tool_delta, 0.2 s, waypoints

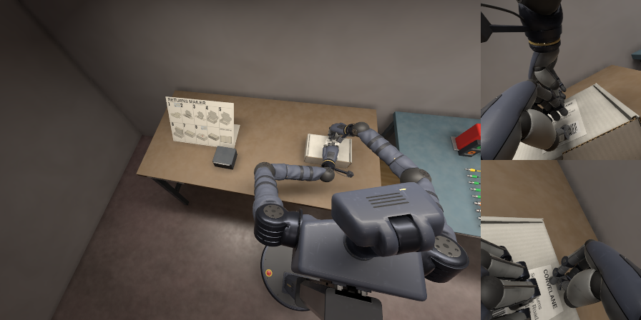R 418 1091 668, 1 100 -2, -51 2 86, 0, tips 14 52 116, 24 45 123, 3 44 123, -13 51 121, -28 53 109. L 410 1086 576, 32 82 48, -18 55 -82, 14, tips 14 -34 123, 21 -63 125, 3 -63 125, -12 -63 121, -28 -65 109. Base. Camera 2022, -9 89 45, 99 10 0

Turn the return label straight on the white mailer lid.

R500498508501500500500t495491504i503508503m499505503r500500500l500500500 L500500503500500500505t501504502i500502500m501502500r500502500l500502500 B500500500
